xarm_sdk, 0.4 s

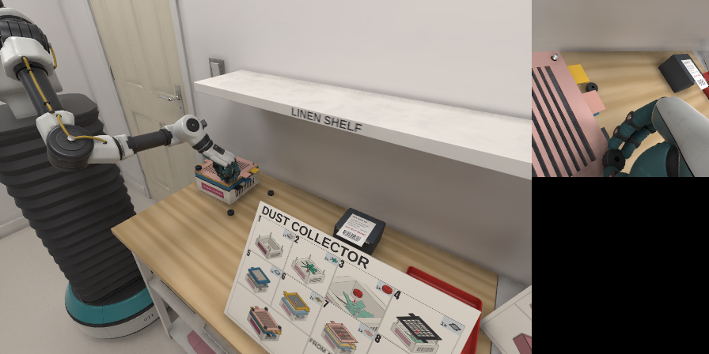R 385 -539 118, 0 1 -100, 69 -73 -1, 16, tips 16 33 123, 24 64 125, 5 64 125, -10 42 56, -22 41 51. Base. Camera -52 -1222 647, 56 61 -55, 73 -68 -1
arm.set_servo_cartesian([385.3, -538.9, 118.0, -179.7, -0.2, 43.3])
arm.set_gripper_position(141)
arm.move_thumb(15.6, 32.8, 123.3)
arm.move_index(23.7, 63.8, 125.2)
arm.move_middle(5.2, 63.7, 124.8)
arm.move_ring(-9.8, 41.6, 56.3)
arm.move_little(-21.8, 41.3, 51.3)
base.move(0.0, 0.0, 0.0)

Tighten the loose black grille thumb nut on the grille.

arm.set_servo_cartesian([386.6, -538.1, 118.1, -179.9, 0.3, -11.6])
arm.set_gripper_position(13)
arm.move_thumb(18.2, 53.0, 116.1)
arm.move_index(21.6, 51.3, 121.1)
arm.move_middle(5.2, 52.5, 120.0)
arm.move_ring(-10.8, 43.6, 55.3)
arm.move_little(-21.5, 41.4, 50.8)
base.move(-0.2, 0.1, 0.0)
